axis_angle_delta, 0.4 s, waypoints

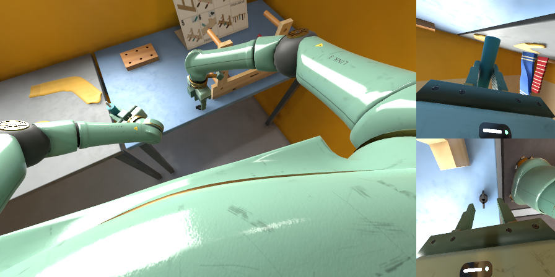R 512 -110 50, -1 1 -100, -97 -24 1, 50. L 527 228 99, 74 62 -26, -64 76 1, 26. Base. Camera 97 -17 634, 37 -12 -92, -30 -95 0

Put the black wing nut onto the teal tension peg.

right position: 0.8 -0.1 -2.2
left position: 0.0 0.0 0.0; rotation: -0.51 -0.57 -0.64 0.8; gripper: 1.7
base: 0.0 0.0 0.0
